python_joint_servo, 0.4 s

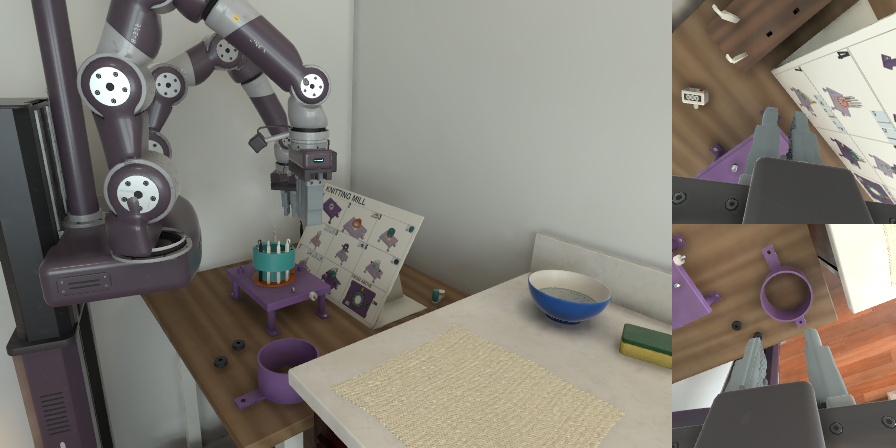R joints 10 -7 18 120 0 50 -10, 329 -234 353, 0 1 -100, 1 -100 -1, 36. L joints 9 21 28 101 -12 25 57, 438 271 203, 7 10 -99, 83 -56 0, 13. Torso joints 774. Base. Camera 84 -978 599, 35 88 -32, 93 -37 1
right.servo_j([0.169, -0.124, 0.308, 2.087, 0.007, 0.873, -0.180])
right.gripper.move(0.036)
left.servo_j([0.164, 0.368, 0.493, 1.757, -0.212, 0.442, 0.998])
left.gripper.move(0.013)
torso.move(0.774)
base.move(0.000, 0.000, 0.000)

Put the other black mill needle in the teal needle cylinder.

right.servo_j([0.168, -0.123, 0.308, 2.087, 0.005, 0.874, -0.177])
left.servo_j([0.418, 0.616, 0.424, 1.579, 0.009, 0.335, -0.009])
